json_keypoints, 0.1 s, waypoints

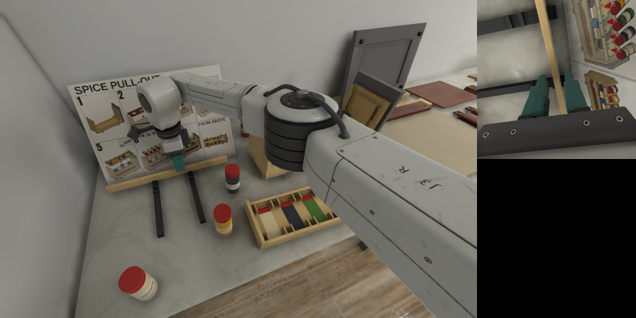R 966 199 56, 0 0 -100, 100 1 0, 26. Base. Head -20 46. Camera 518 168 501, 65 -24 -72, -34 -94 0
{"arm": {"points": [965.8, 199.4, 176.4, 942.9, 199.3, 56.4, 989.0, 199.7, 56.5]}, "base": [0.0, 0.0, 0.000], "head": [-0.349, 0.803]}

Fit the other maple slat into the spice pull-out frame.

{"arm": {"points": [964.1, 199.3, 149.3, 943.2, 199.5, 28.9, 989.2, 199.9, 29.7]}, "base": [-0.5, -0.3, 0.000], "head": [-0.354, 0.817]}
